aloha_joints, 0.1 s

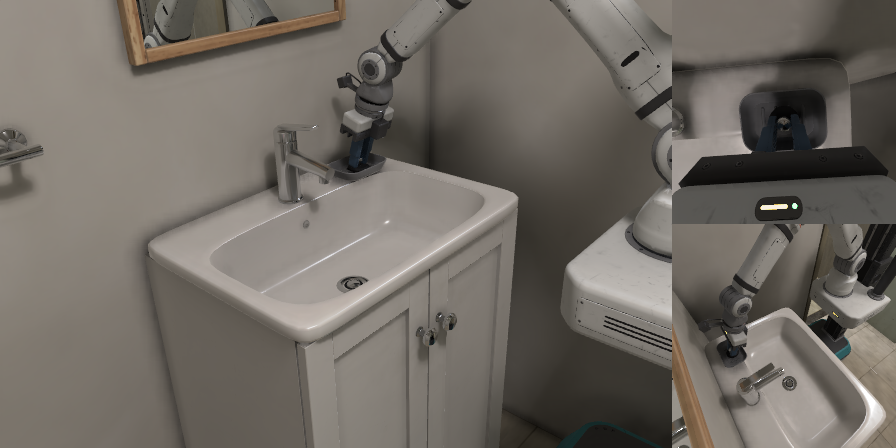R joints -6 38 94 -4 30 9, 701 60 170, 31 0 -95, 0 -100 0, 19. Torso joints 445. Camera -189 1015 660, 64 -63 -44, -72 -69 -5
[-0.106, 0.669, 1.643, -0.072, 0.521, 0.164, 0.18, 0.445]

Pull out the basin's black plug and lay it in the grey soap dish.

[-0.105, 0.676, 1.642, -0.072, 0.517, 0.163, 0.01, 0.445]
